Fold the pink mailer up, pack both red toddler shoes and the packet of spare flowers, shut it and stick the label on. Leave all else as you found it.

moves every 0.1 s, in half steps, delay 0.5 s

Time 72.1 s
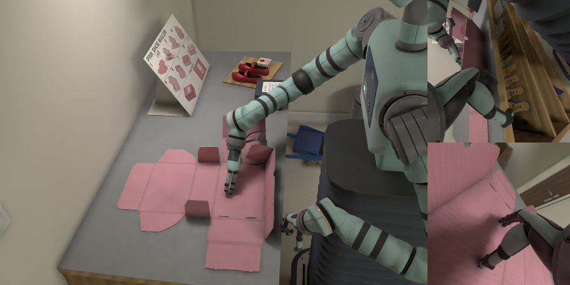C540 R493730474488599501472498404081t512490602i518589604m503590605e559681540 L530731413473595483534493406042t513498598i513424599m505463562e606689356

hold
L496500499
L473496492
L444490483
L430486484501502496500
L428478492504506491500
L431476506505510485500e398498488
L435476519506516479500i501500500e388496498
L441476537507518475500
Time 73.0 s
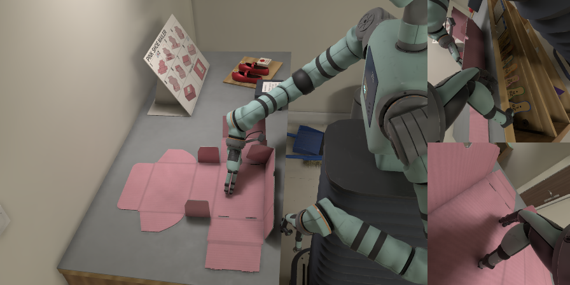C540 R493730474488599501472498404081t512490603i518589604m503590605e559681540 L527731412473595483534493406041t513498598i512424599m505463562e601689355

L451478549505518475500
L467484561506518473500
L484490568506518473500
L503498568504518472500i499498499
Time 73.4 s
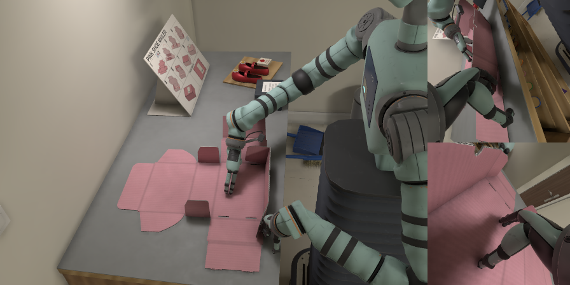C540 R493730473488599501472498404081t513490603i518589604m504590605e559681540 L514727411479597486529493405041t513498598i513424600m505463562e585689352

L520506563502520470500e448500545
Rt502504500 L533512550500520471500e465504540
Rm502496503 L540514537499516475500i500499500
L529510520501510484500
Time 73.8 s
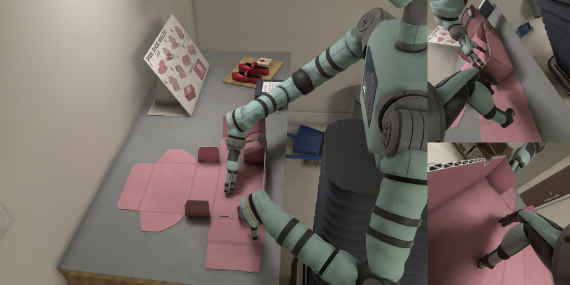C540 R493730473488599501473498404081t513490603i518589604m504589605e559681540 L504724422497600492514493401041t513498598i513425600m505463562e560687355

L511502506501504494500
hold
hold
hold
